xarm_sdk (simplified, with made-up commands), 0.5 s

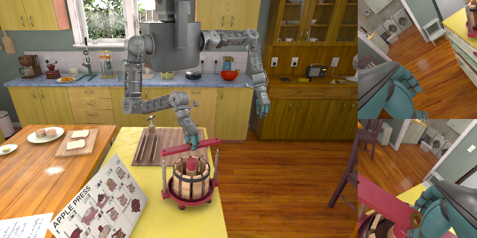R 514 -169 1140, 0 2 -100, 99 -11 0, 31, tips 15 23 124, 24 70 126, 6 70 125, -10 43 56. L 389 404 1122, 0 0 -100, -94 33 0, 36, tips 15 -22 124, 24 -73 125, 6 -73 125, -10 -40 67. Base. Camera 1245 -629 1692, -79 43 -44, 47 88 0
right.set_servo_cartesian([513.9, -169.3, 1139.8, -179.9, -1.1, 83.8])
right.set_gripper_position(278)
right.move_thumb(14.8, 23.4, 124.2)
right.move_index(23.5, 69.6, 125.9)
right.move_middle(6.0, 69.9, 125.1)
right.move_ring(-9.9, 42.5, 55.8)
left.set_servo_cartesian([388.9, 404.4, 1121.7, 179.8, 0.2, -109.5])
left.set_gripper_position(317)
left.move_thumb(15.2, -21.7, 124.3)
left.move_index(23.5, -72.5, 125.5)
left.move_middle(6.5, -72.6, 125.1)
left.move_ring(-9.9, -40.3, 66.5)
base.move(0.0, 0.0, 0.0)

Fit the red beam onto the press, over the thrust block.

right.set_servo_cartesian([530.1, -179.4, 1140.4, -180.4, -1.0, 79.8])
right.set_gripper_position(145)
right.move_thumb(17.9, 53.9, 113.4)
right.move_index(21.6, 52.6, 121.1)
right.move_middle(6.0, 56.2, 120.1)
right.move_ring(-9.9, 42.6, 55.8)
left.set_servo_cartesian([389.4, 404.0, 1121.8, 179.7, 0.2, -109.6])
left.set_gripper_position(320)
left.move_thumb(15.0, -21.4, 124.3)
left.move_index(23.5, -72.7, 125.5)
left.move_middle(6.5, -72.1, 125.2)
left.move_ring(-9.9, -40.6, 66.4)
base.move(0.0, 0.1, 0.0)
